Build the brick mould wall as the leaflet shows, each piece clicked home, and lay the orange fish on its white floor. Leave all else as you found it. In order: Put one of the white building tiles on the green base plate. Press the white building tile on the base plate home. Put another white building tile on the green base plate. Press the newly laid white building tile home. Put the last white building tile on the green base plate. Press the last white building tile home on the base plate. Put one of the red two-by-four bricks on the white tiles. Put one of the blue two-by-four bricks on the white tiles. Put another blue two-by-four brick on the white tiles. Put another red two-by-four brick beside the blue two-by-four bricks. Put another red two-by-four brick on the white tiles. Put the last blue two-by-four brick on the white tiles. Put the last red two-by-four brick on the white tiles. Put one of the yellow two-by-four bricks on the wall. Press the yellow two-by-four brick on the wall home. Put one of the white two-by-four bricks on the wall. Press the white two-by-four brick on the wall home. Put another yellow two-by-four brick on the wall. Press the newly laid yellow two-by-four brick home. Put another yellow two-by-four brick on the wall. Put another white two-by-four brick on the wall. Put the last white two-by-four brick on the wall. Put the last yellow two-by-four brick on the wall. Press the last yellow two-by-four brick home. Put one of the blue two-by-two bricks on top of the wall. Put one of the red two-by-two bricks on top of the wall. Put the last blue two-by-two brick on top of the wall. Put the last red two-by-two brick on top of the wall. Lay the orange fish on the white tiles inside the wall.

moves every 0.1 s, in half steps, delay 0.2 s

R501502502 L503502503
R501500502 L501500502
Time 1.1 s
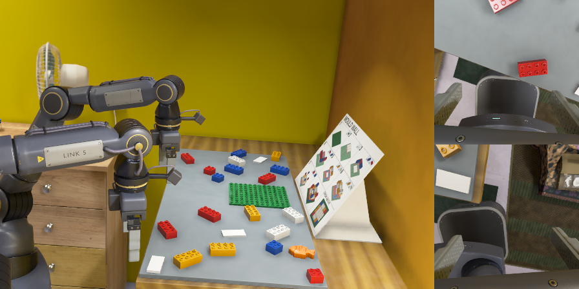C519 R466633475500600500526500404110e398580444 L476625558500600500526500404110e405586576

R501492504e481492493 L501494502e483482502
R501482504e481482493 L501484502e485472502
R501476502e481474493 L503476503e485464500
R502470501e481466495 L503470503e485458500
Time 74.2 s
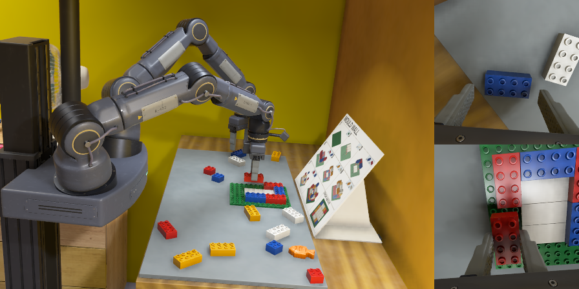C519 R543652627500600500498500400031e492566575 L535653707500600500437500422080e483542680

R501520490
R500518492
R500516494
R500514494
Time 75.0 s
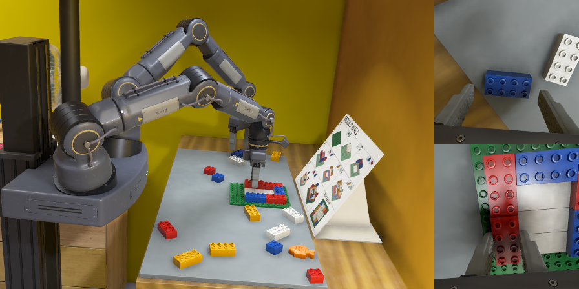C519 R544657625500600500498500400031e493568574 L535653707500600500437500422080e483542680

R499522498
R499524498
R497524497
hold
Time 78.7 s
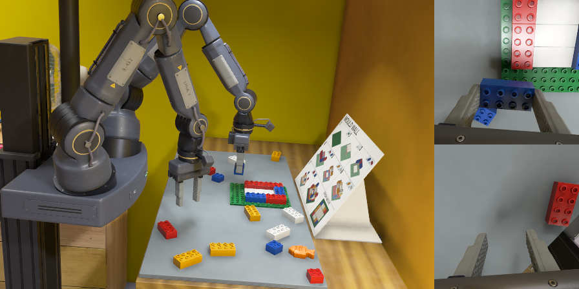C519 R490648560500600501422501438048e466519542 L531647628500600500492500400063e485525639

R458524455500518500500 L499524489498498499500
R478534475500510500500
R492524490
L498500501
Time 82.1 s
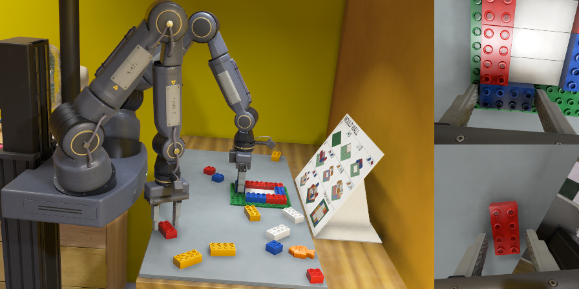C519 R478660546500600500412500453048e473524544 L532658621500600500498500400073e493533630

hold
hold
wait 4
L498502501
hold
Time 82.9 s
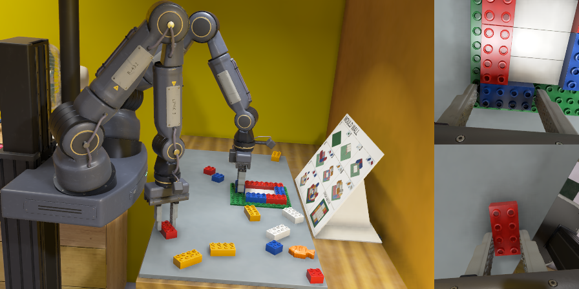C519 R478660547500600500412500453031e474524544 L532658621500600500498500400073e493533630

hold
hold
R499484502500502500500 L498480499
R506464508 L501460504500502500475
R521456529500506500500 L511458528500516500500
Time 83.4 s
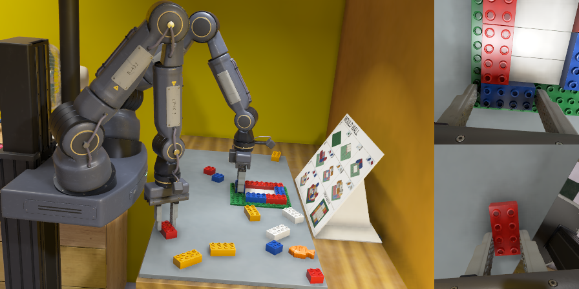C519 R478660547500600500412500453031e474524544 L532658621500600500498500400073e493533630

R539460548500512500500e461474489 L524470556500534500500
R555474565500516500500e487492509 L536486580500548500500
R563490573500518500500e506508531 L541496592500554500500
R566500578500518500500e516518542 L544500599500558500500
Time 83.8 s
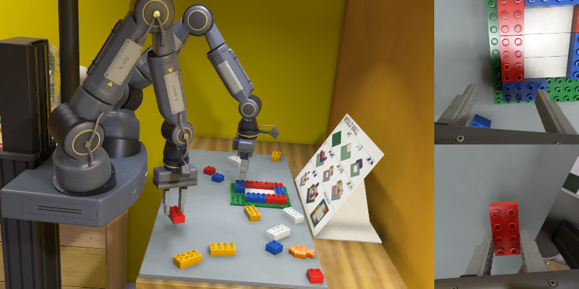C519 R484650554500600500409500459031e465518542 L536650630500600500480500402068e490529637

R563502579501518498500e517522544 L544502599500560500500
R563502579501518498500 L545502599501560498500
R566502578500518500500 L546502598501560498500
R566502576502518501500 L544500597500560500500
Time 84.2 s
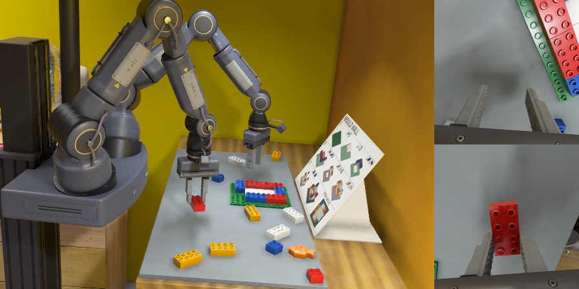C519 R499650571500600500404500473031e468522550 L546650651499600500440499420048e492534653

R564502576502518499500 L543500595500560500500
R564500576501518498500 L544500597501560498500
R564500576501518498500 L544502597501560498500
R563502573501518498500 L545502595501560498500
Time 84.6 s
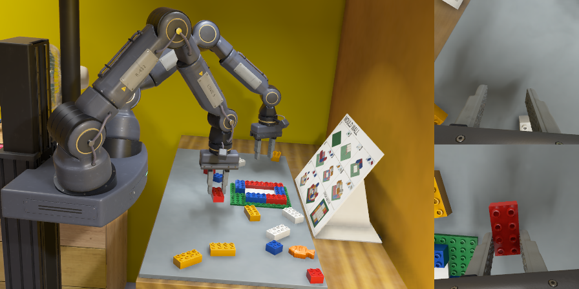C519 R514650589500600500401500486031e473529561 L556649673499600499411499455048e493543667

R558504568501518498500 L545500595502560499500
R543510549501512498500 L544502591502558499500
R527514530502508501500 L539504585500554500500
R513510514 L525514561500538500500
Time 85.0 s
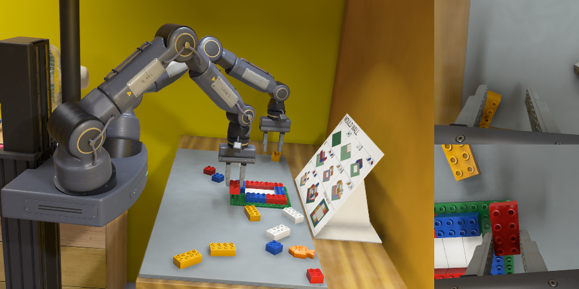C519 R527650605500600499400500500031e477539572 L567650695500600500400500499048e496557676

L515522535501522498500
R497500497501500498500 L506514514501510496500
R497500497
L498500499502500499500
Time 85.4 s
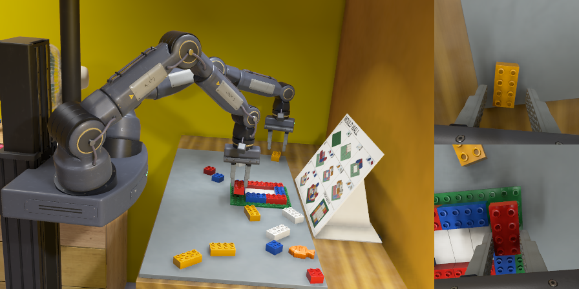C519 R530652608500600500400500502031e480544574 L572653707499600499403500524048e501575678

L499500498
hold
hold
L497498497
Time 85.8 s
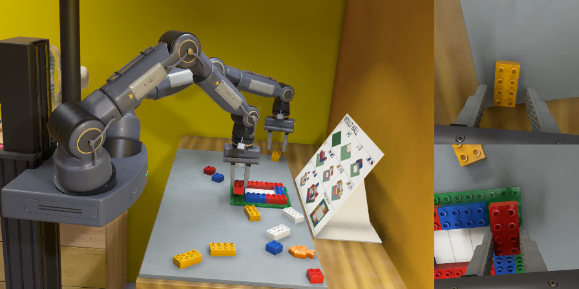C519 R530652608500600500400500502031e479543574 L572653707500600500403500524048e501576678

R497500495
L497498495
R499500498
hold
hold
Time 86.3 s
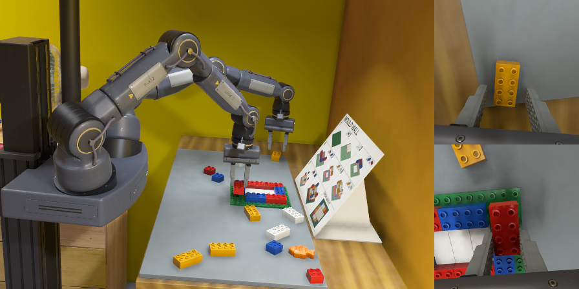C519 R530652607500600500400500502031e479543574 L572653707500600500403500524048e501575678

R500508500
R503516503
R503520503
R504520501
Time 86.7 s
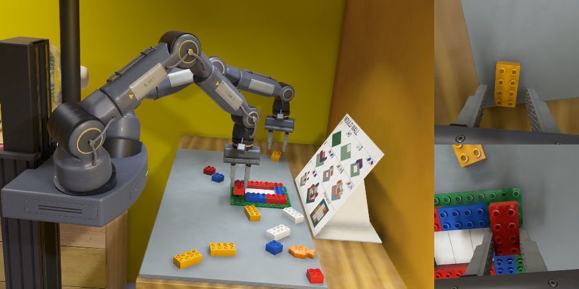C519 R530653608500600500400500502031e479544574 L572653707500600500403500524048e501575678

R504516501
R502514501
R501514498
R501514498
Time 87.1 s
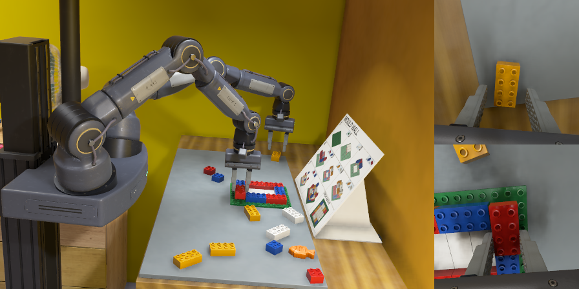C519 R532656609500600500400500502031e481547576 L572653707500600500403500524048e501575678

R499514498 L498500499
R499518498
R499522498
R499526498
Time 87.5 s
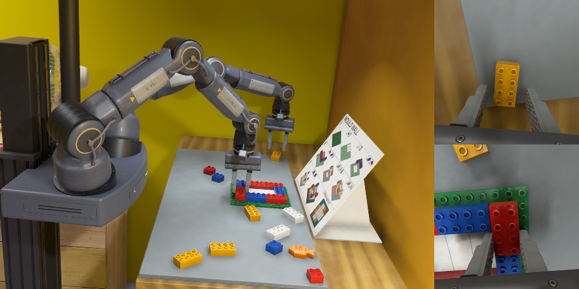C519 R532657609501600500400501502031e482548576 L572653707500600500403500524048e501575678

hold
hold
R499510498
R497496497
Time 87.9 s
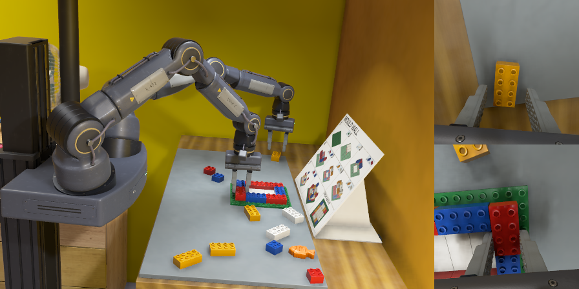C519 R532657609500600500400500502031e482548576 L572653707500600500403500524048e501576678

R497492497
hold
hold
hold
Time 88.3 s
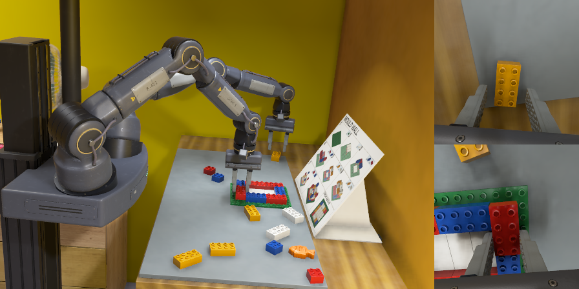C519 R532656609500600500400500502031e481548576 L572653707500600500403500524048e501576678

R500504500
R500508500
R499512498
R499512498
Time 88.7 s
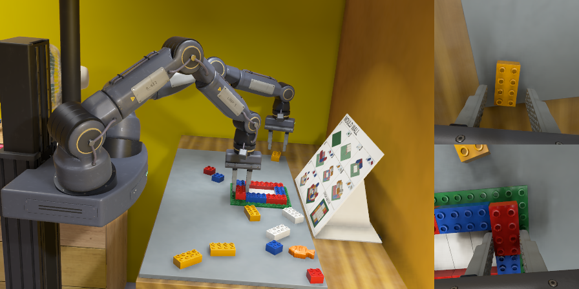C519 R532657609500600500400500502031e481548576 L572653707500600500403500524048e501575678

R499512498
R499516498
R499520498
R499522498
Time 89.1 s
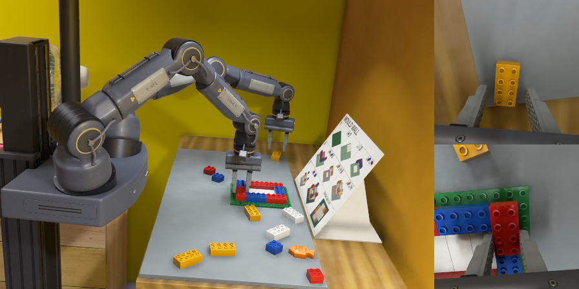C519 R532658609500600500400500502031e482548576 L572653707500600500403500524048e501575678

R499522498
hold
hold
hold
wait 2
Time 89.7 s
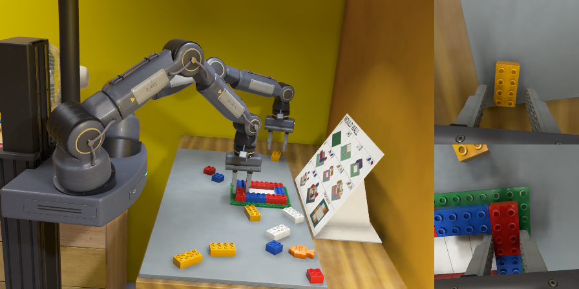C519 R532658609500600500400500502031e482549576 L572653707500600500403500524048e501576678

R497510497
R497502497501500498510
R497500497
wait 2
R498500499
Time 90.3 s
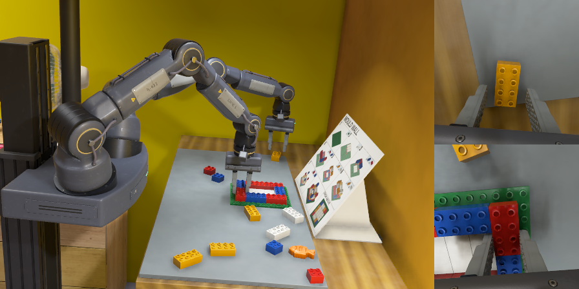C519 R532658609500600500400500502035e482549576 L572653707500600500403500524048e501576678

hold
hold
hold
R499480498
R500460492500498500507
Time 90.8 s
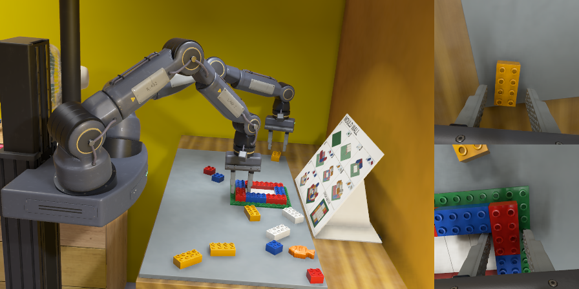C519 R532658609501600500400501502041e482548576 L572653707500600500403500524048e501575678

R505454466500492500500
R513462437500486500500
R519476414500482500500
R520492402499478502500e521480429
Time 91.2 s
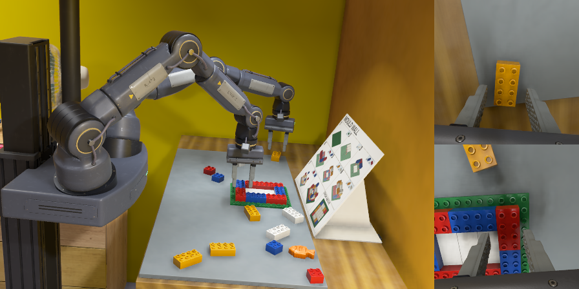C519 R533650604501600500400501498041e480544573 L572653707500600500403500524048e501575678

R521504400499478502500
R519512406500480500500
R511524437501486498500
R505532468500494500500
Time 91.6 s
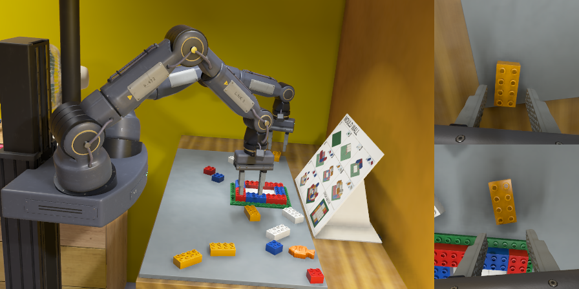C519 R538648583500600500402500482048e484539559 L572653707500600500403500524048e501576678

R501524488
hold
L497500497
hold
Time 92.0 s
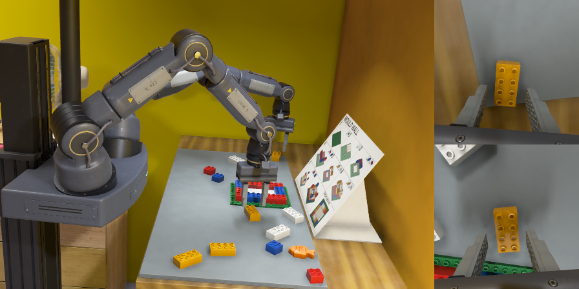C519 R540653576500600500402500478048e488541554 L572653707500600500403500524048e501576678

R498502499
R496514499
R496526499
R496530499
R498526499500500500470
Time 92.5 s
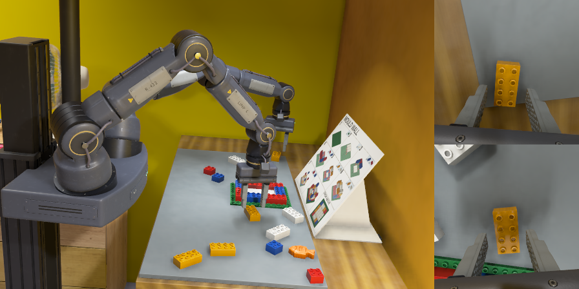C519 R539655577500600500402500478048e488541554 L572653707500600500403500524048e501575678

R499516498
R499508498
R497504497
hold
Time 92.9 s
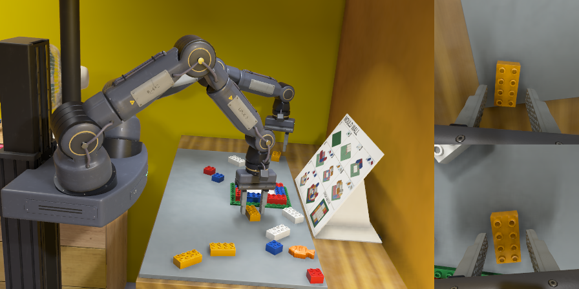C519 R539660577500600500402500478048e490544555 L572653707500600500403500524048e501575678

hold
hold
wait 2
R501480502
R506458508501502498500
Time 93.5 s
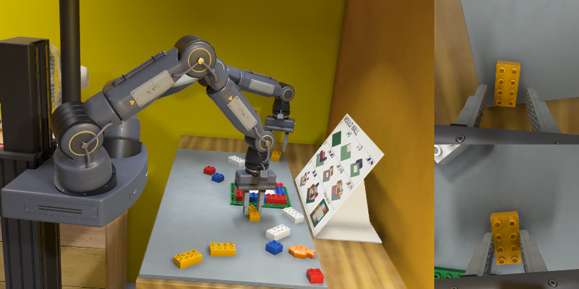C519 R539660576500600500402500478031e490544555 L572653707500600500403500524048e501575678

R524450527501506498500
R541456548500512500500
R555472565500518500500
R564488576500520500500
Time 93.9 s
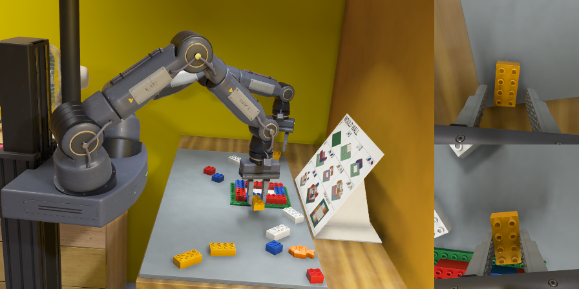C519 R543651581500600500402500481031e488542556 L572653707500600500403500524048e501575678

R568500579500520500500
R565504572501520498500
R550508553502516499500
R532512536502510499500
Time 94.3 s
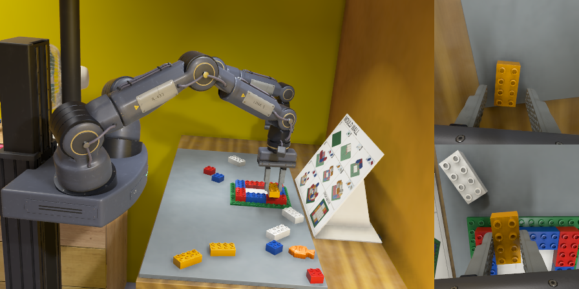C519 R557649597499600499400499496031e492555566 L572653707500600500403500524048e501575678

R516510519
hold
hold
hold
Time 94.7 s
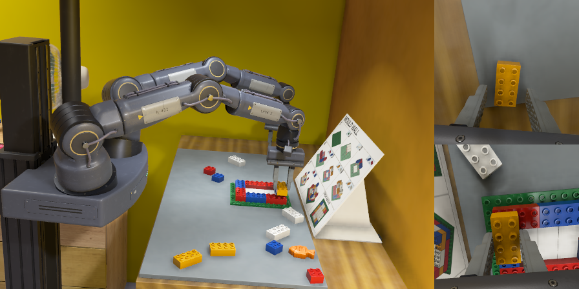C519 R564650605500600500400500503031e496571570 L572653707500600500403500524048e501575678

hold
R499504498
R499508498
R496510499
R496508499
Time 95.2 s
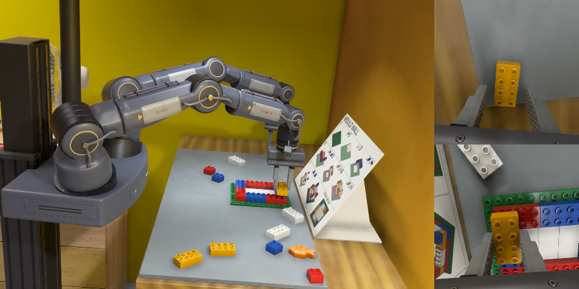C519 R564651604500600500400500503031e496571570 L572653707500600500403500524048e501575678

R496510499
R497512497
R497514497
R497518497
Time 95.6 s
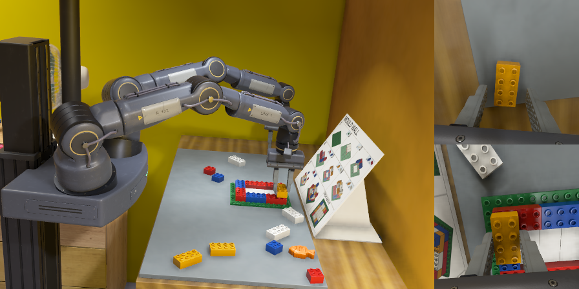C519 R564652605500600500400500503031e496572570 L572653707500600500403500524048e501575678

R497522497
R497524497500500500500
hold
hold
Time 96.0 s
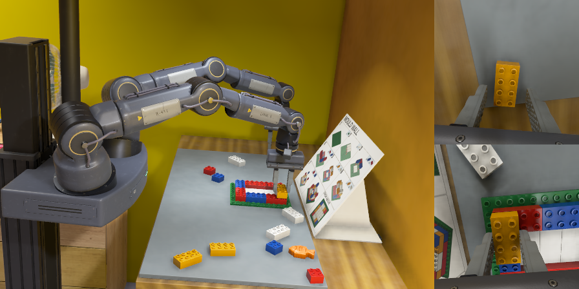C519 R564653605500600500400500502031e496573571 L572653707500600500403500524048e501575678

R497512497
R497502497500500500510
R497500497500500500509
hold
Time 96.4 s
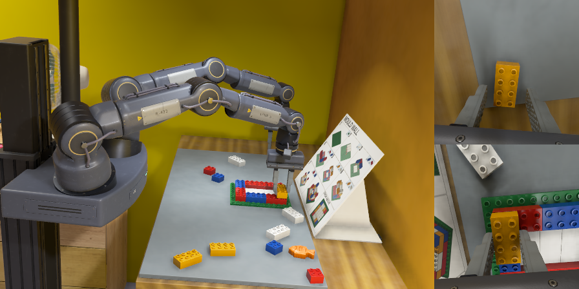C519 R564653605500600500400500502031e496573571 L572653707500600500403500524048e501576678

hold
hold
hold
R497498497
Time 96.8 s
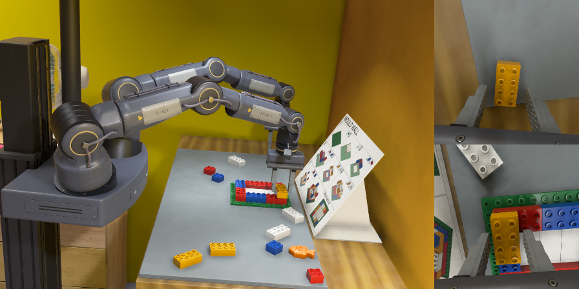C519 R564653605500600500400500502041e496572571 L572653707500600500403500524048e501575678

R497490497
R496482499
R496480499
R499480498
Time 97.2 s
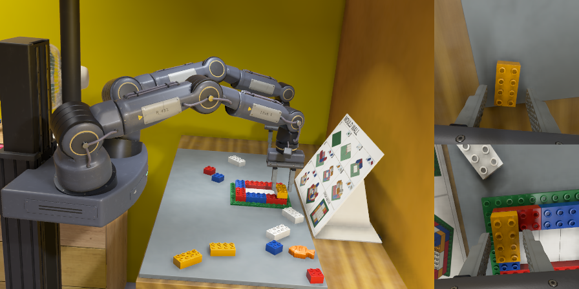C519 R564651604500600500400500502040e496572570 L572653707500600500403500524048e501575678

R499488498
hold
hold
R497502497500500500473
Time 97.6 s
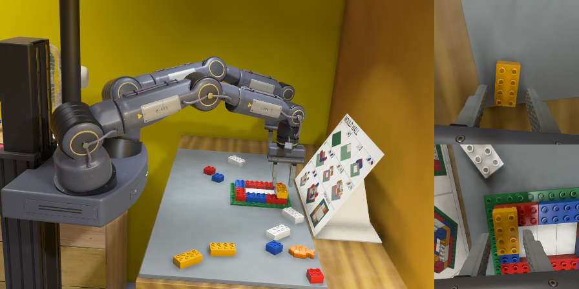C519 R564648605500600500400500502040e496570570 L572653707500600500403500524048e501575678

hold
hold
hold
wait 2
R496502499
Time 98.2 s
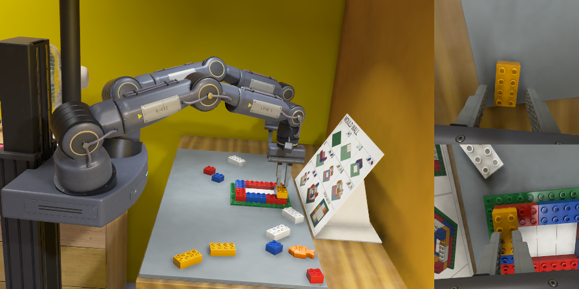C519 R564648604500600500400500502013e496570570 L572653707500600500403500524048e501575678

R496506499
R496510499
R496512499
R499510498
R499512498
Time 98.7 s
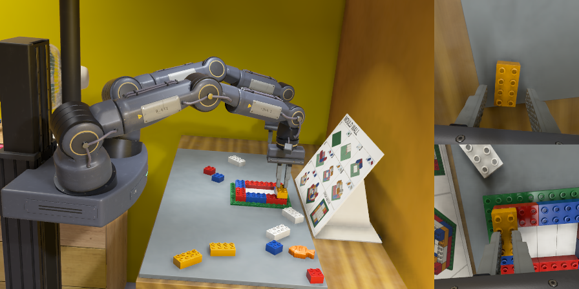C519 R564649605500600500400500502013e496570570 L572653707500600500403500524048e501575678

R497516497
R497518497
R497522497
R497526497
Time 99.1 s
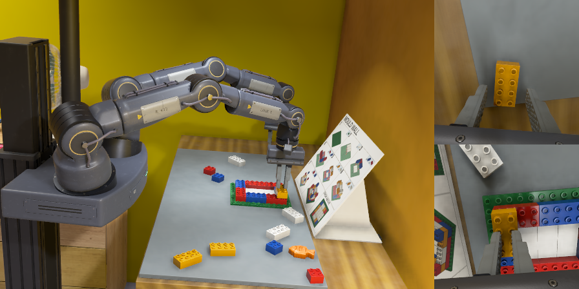C519 R564649605500600500400500502012e496571571 L572653707500600500403500524048e501575678

R497530497
R497532497
R497534497
R497538497
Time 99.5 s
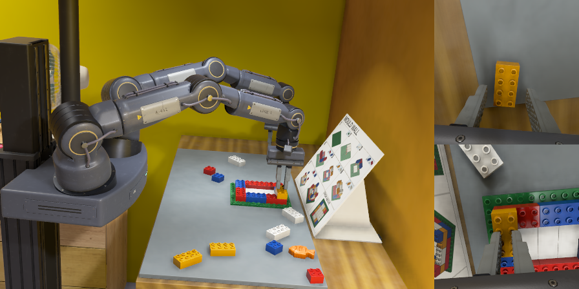C519 R564650605500600500400500502013e496572570 L572653707500600500403500524048e501576678

hold
R497540497
hold
hold
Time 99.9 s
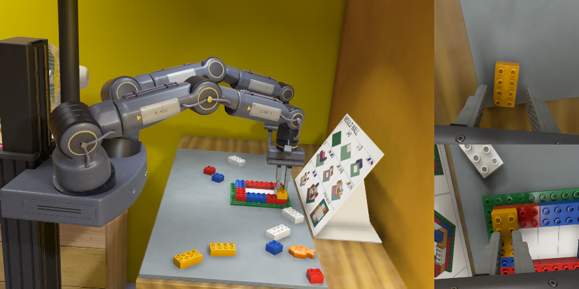C519 R564650605500600500400500502013e496573570 L572653707500600500403500524048e501576678

R497522497
R497502495
R498478483500492500500
R502458469500484500536
R506458456501476498500
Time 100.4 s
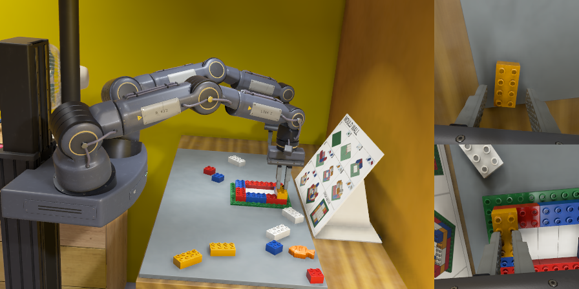C519 R564650605500600500400500502012e496572570 L572654707500600500403500524048e501576678

R507478444501468498500
R510492441500466500500
R510498441500466500500
R509500442500466500500
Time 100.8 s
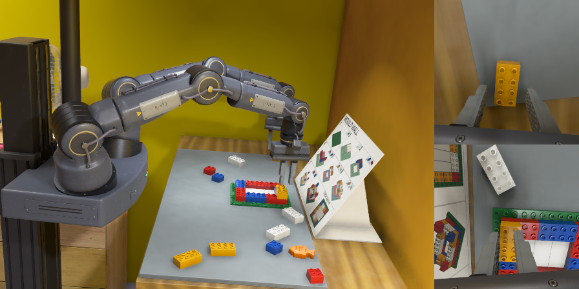C519 R566643596500600500401500484025e496563565 L572653707500600500403500524048e501575678

R509506442500468500500
R510528449500472500500
R505548458500478500500
R502550476500488500500
